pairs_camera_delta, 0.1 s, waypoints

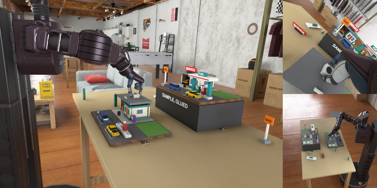R -27 2 935, -4 97 25, 91 -7 41, 15, tips 12 20 104, 12 57 105, 5 38 52, -8 37 47, -18 35 43. Base. Camera 1187, 3 -97 -25

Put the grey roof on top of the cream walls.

position x=-1 y=+8 z=+2 rotation rx=-0.2 ry=+0.6 rz=-0.3 grip=-14 thumb thumb_x=+1 thumb_y=+18 thumb_z=-5 index index_x=+3 index_y=-17 index_z=-5 middle middle_x=+0 middle_y=+0 middle_z=+1 ring ring_x=+0 ring_y=+0 ring_z=+0 little little_x=+1 little_y=-1 little_z=+1 | base forward=+0 left=+0 turn_left=+0.0
